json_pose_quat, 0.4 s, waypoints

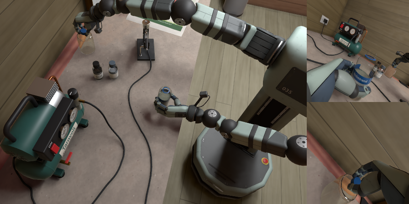R 364 -863 1013, 9 -19 -98, 38 -90 21, 19, tips 14 22 105, 19 50 105, 4 56 105, -10 48 102. L 386 -398 974, -33 -92 -18, -94 34 -1, 41, tips 13 -10 104, 17 -63 105, 4 -64 105, -10 -64 102. Camera 838 -140 1747, -45 -30 -84, -62 78 5
{"right": {"position": [0.364, -0.863, 1.013], "rotation": [0.103, 0.975, 0.195, 0.023], "gripper": 0.019, "thumb": [0.014, 0.022, 0.105], "index": [0.019, 0.050, 0.105], "middle": [0.004, 0.056, 0.105], "ring": [-0.010, 0.048, 0.102]}, "left": {"position": [0.386, -0.398, 0.974], "rotation": [0.521, 0.439, -0.632, 0.370], "gripper": 0.041, "thumb": [0.013, -0.010, 0.104], "index": [0.017, -0.063, 0.105], "middle": [0.004, -0.064, 0.105], "ring": [-0.010, -0.064, 0.102]}}

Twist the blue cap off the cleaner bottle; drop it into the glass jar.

{"right": {"position": [0.364, -0.862, 1.013], "gripper": 0.034, "thumb": [0.013, 0.014, 0.104], "index": [0.018, 0.063, 0.105], "middle": [0.004, 0.064, 0.105], "ring": [-0.010, 0.059, 0.101]}, "left": {"position": [0.386, -0.398, 0.975], "gripper": 0.025, "thumb": [0.014, -0.033, 0.100], "index": [0.017, -0.052, 0.103], "middle": [0.004, -0.056, 0.104], "ring": [-0.010, -0.060, 0.101]}}
